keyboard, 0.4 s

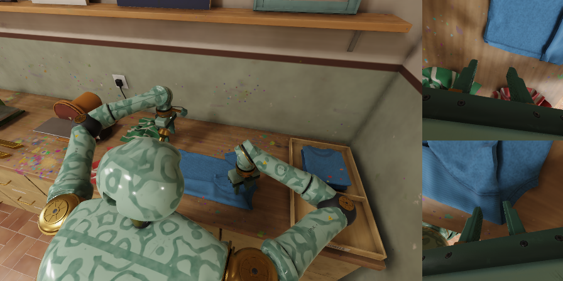R 113 676 438, 0 100 0, 92 0 38, 36. L -203 612 696, 1 100 -1, -30 -1 -95, 50. Base. Camera 738, -1 68 73, 100 1 0

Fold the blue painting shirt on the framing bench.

R> d3 f25
